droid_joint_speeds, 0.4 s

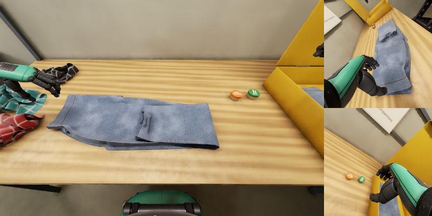R joints 68 110 -42 120 -94 58 -150, 447 -454 1107, 20 -4 -98, 96 -18 20, 60, tips 15 10 125, 21 84 126, 4 84 126, -12 84 122, -28 87 109. L joints 60 78 -43 76 122 -89 -79, 465 445 960, 2 -8 -100, -25 96 -8, 70, tips 15 -4 125, 21 -89 126, 4 -89 126, -12 -90 122, -26 -88 110. Torso joints 227. Base. Head 0 42. Camera 145 -1 1273, 64 0 -77, 0 -100 0

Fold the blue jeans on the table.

[0.01, 0.02, -0.01, 0.00, 0.02, -0.02, -0.01, 0.38, 0.000, 0.000, 0.000, 0.000, 0.000, 0.000, 0.000, 0.000, 0.000, 0.000, 0.000, 0.000, 0.000, 0.000, 0.000, 0.16, -0.46, -0.09, -0.61, -0.39, -0.32, -0.55, 0.39, 0.001, -0.028, -0.001, 0.000, 0.014, 0.000, 0.000, 0.011, -0.001, 0.000, 0.009, 0.000, -0.001, 0.008, 0.002, 0.000, 0.000, -0.001, -0.001, 0.00, 0.00]
